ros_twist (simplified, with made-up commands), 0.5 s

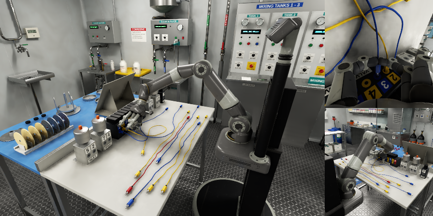R 682 234 42, 5 61 -79, 0 79 62, 0, tips 0 -14 158, 30 110 169, 0 8 160, -30 109 169. Base. Camera 48 1048 668, 41 -81 -42, -90 -45 -2

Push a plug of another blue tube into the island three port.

twist: {linear: {x: 0.014, y: 0.000, z: 0.000}, angular: {x: 0.00, y: 0.00, z: 0.00}}
gripper: {position: 0.000}
thumb: {thumb_x: 0.000, thumb_y: 0.000, thumb_z: 0.000}
index: {index_x: 0.000, index_y: 0.000, index_z: 0.000}
middle: {middle_x: 0.000, middle_y: 0.000, middle_z: 0.000}
ring: {ring_x: 0.000, ring_y: 0.000, ring_z: 0.000}
cmd_vel: {linear: {x: 0.000, y: 0.000}, angular: {z: 0.000}}
